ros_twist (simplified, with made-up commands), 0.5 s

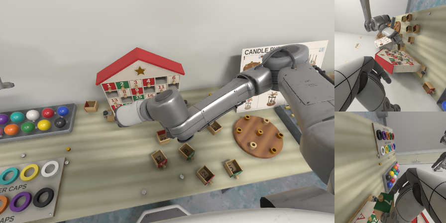R 493 61 176, 69 11 -71, -16 99 -1, 25, tips 14 22 134, 17 77 136, 7 49 67, -11 47 60. L 537 399 340, 68 -10 -72, 12 99 -3, 34, tips 13 -16 134, 16 -85 136, 7 -47 80, -11 -43 71. Base. Camera 128 -11 659, 59 -11 -80, -18 -98 0

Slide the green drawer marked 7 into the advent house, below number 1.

right_twist: {linear: {x: 0.083, y: 0.100, z: 0.025}, angular: {x: 0.00, y: 0.00, z: -0.01}}
right_gripper: {position: 0.010}
right_thumb: {thumb_x: 0.000, thumb_y: 0.000, thumb_z: 0.000}
right_index: {index_x: 0.000, index_y: 0.000, index_z: 0.000}
right_middle: {middle_x: 0.000, middle_y: 0.000, middle_z: 0.000}
right_ring: {ring_x: 0.000, ring_y: 0.000, ring_z: 0.000}
left_twist: {linear: {x: 0.000, y: 0.000, z: 0.000}, angular: {x: 0.00, y: 0.00, z: 0.00}}
left_gripper: {position: 0.035}
left_thumb: {thumb_x: 0.000, thumb_y: 0.000, thumb_z: 0.000}
left_index: {index_x: 0.000, index_y: 0.000, index_z: 0.000}
left_middle: {middle_x: 0.000, middle_y: 0.000, middle_z: 0.000}
left_ring: {ring_x: 0.000, ring_y: 0.000, ring_z: 0.000}
cmd_vel: {linear: {x: 0.000, y: 0.000}, angular: {z: 0.000}}
